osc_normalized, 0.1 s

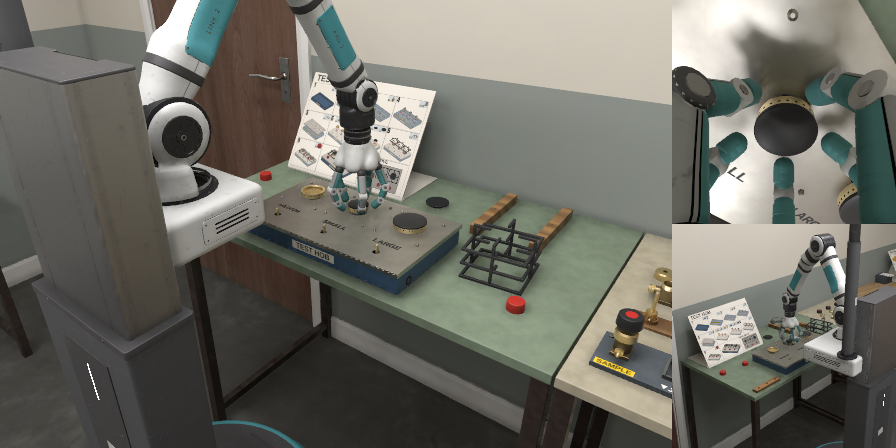R 487 -67 84, 0 0 -100, -11 -99 0, 62, tips 0 -39 147, 37 -12 147, 23 32 147, -23 31 147, -37 -12 146. Base. Camera -418 -760 632, 68 57 -47, 63 -77 -3

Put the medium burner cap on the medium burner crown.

[0.007, -0.003, 0.032, 0.000, 0.000, 0.000, 0.21, 0.000, 0.000, 0.000, 0.000, 0.000, 0.000, 0.000, 0.000, 0.000, 0.000, 0.000, 0.000, 0.000, 0.000, 0.000, 0.000, 0.000, 0.000]
